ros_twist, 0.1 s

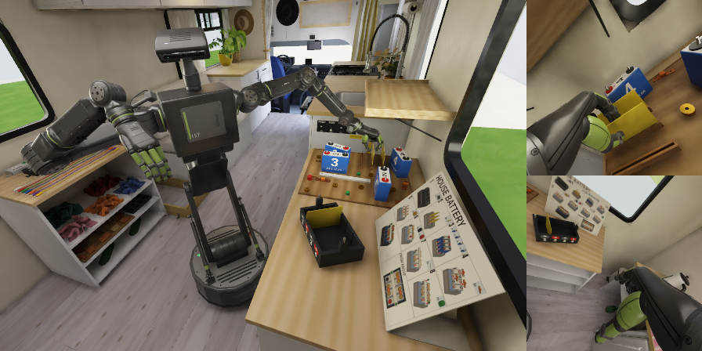R 380 -211 382, 0 -1 -100, 92 39 0, 96, tips 15 -12 123, 21 106 124, 4 106 125, -13 107 122, -28 104 102. L 267 813 97, 20 21 -96, -68 -67 -29, 24, tips 15 -28 124, 24 -66 126, 6 -66 125, -10 -40 66, -22 -39 60. Base. Camera 1041 -168 726, -76 33 -56, 44 90 -7

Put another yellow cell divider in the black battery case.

right_twist: {linear: {x: 0.000, y: 0.000, z: 0.000}, angular: {x: 0.00, y: 0.00, z: 0.00}}
right_gripper: {position: 0.096}
right_thumb: {thumb_x: 0.000, thumb_y: 0.000, thumb_z: 0.000}
right_index: {index_x: 0.000, index_y: 0.000, index_z: 0.000}
right_middle: {middle_x: 0.000, middle_y: 0.000, middle_z: 0.000}
right_ring: {ring_x: 0.000, ring_y: 0.000, ring_z: 0.000}
right_little: {little_x: 0.000, little_y: 0.000, little_z: 0.000}
left_twist: {linear: {x: 0.000, y: 0.000, z: 0.000}, angular: {x: 0.00, y: 0.00, z: 0.00}}
left_gripper: {position: 0.014}
left_thumb: {thumb_x: 0.000, thumb_y: 0.000, thumb_z: 0.000}
left_index: {index_x: 0.000, index_y: 0.000, index_z: 0.000}
left_middle: {middle_x: 0.000, middle_y: 0.000, middle_z: 0.000}
left_ring: {ring_x: 0.000, ring_y: 0.000, ring_z: 0.000}
left_little: {little_x: 0.000, little_y: 0.000, little_z: 0.000}
cmd_vel: {linear: {x: 0.000, y: 0.000}, angular: {z: 0.00}}
